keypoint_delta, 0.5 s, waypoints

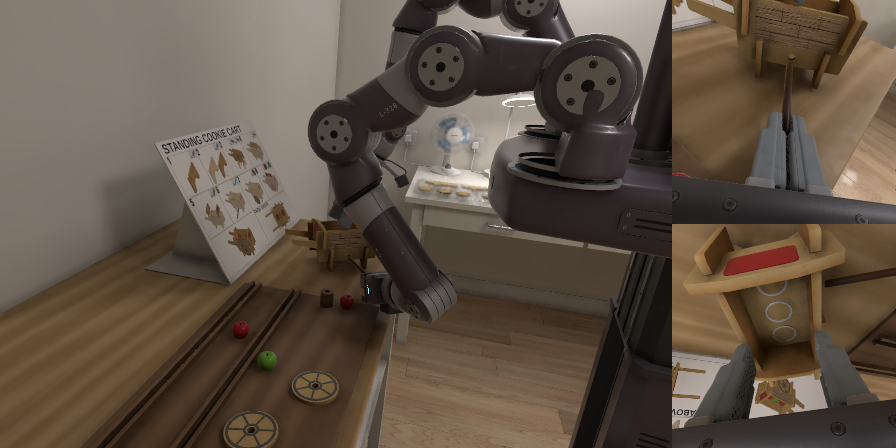R 32 324 958, -39 91 -14, 32 -1 -95, 53. L 91 400 812, -31 35 88, 94 0 33, 7. Base. Camera 432, 2 33 94, 100 -7 0

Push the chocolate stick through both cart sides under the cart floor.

R500507500501500501501500501 L496499508498497500506497504 B500500500
